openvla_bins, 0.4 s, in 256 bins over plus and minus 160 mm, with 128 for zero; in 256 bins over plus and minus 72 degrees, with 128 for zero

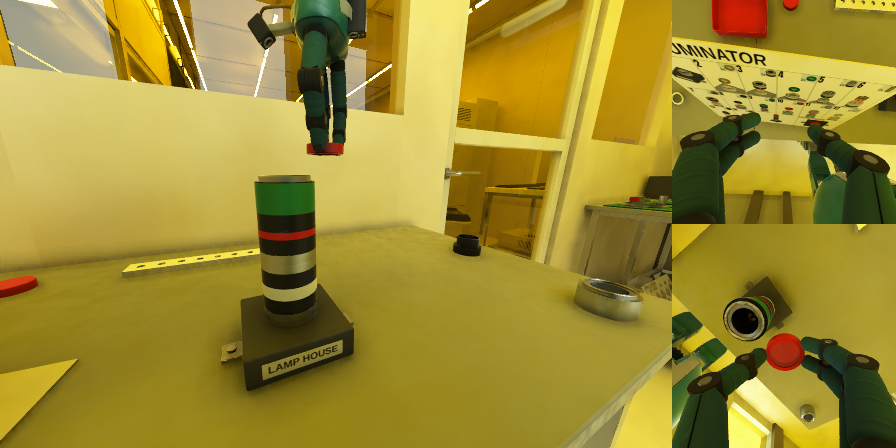R -14 -100 263, 1 97 23, 16 -22 96, 37, tips 0 -27 145, 12 26 146, -12 26 147. L -404 -111 -20, -9 90 43, 92 -9 39, 51, tips 0 35 145, 12 -33 146, -12 -34 146. Base. Camera 193, 0 -98 -22

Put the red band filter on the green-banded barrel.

122 121 93 128 117 125 44 128 128 128 128 128 128 128 128 128 128 128 128 128 128 128 106 128 128 128 128 128 128 128 128 128 128 128 128
